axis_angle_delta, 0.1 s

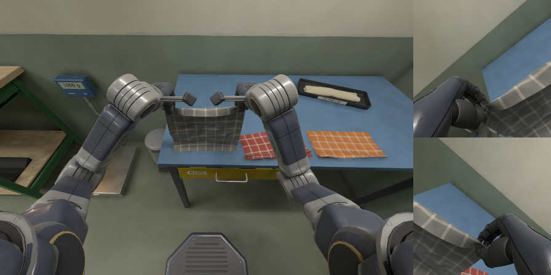R 513 -110 1103, 26 0 -97, 97 0 26, 0, tips 16 43 122, 21 57 125, 4 55 125, -13 51 122, -27 54 109. L 514 123 1102, 26 0 -97, -97 1 -26, 0, tips 17 -43 123, 22 -57 125, 4 -54 124, -13 -51 122, -27 -52 109. Base. Head 0 52. Camera 109 0 1463, 61 0 -79, 0 -100 0

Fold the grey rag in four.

right position: 1.8 0.0 -1.8; rotation: 0.00 1.00 0.00 2.1; thumb: 0.1 0.9 -0.4; index: 0.0 -0.8 -0.3; middle: 0.0 -0.2 -0.1; ring: 0.0 0.0 0.0; little: 0.0 0.0 0.0
left position: 1.7 -0.1 -1.8; rotation: 0.00 1.00 0.00 2.6; thumb: 0.0 -1.1 -0.4; index: -0.1 1.0 -0.4; middle: 0.0 0.2 -0.1; ring: 0.0 0.0 0.0; little: 0.0 0.0 0.0
base: 0.0 0.0 0.0
